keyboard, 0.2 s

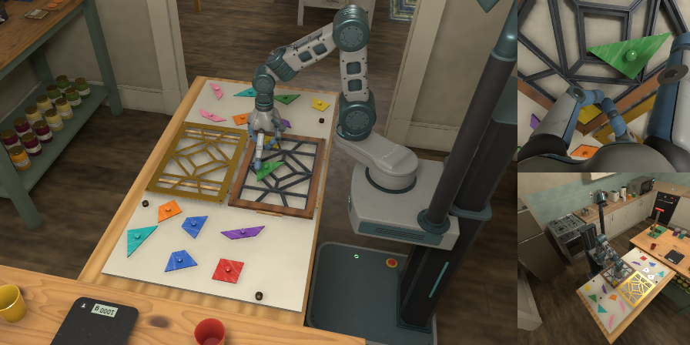R 16 984 1147, 0 100 0, -99 0 17, 0, tips 0 -12 158, 124 0 138, 0 7 158, -124 0 138. Base. Camera 1894, 0 70 72, 100 0 0

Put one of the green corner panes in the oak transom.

> thumb 0 1 0 middle 0 2 0
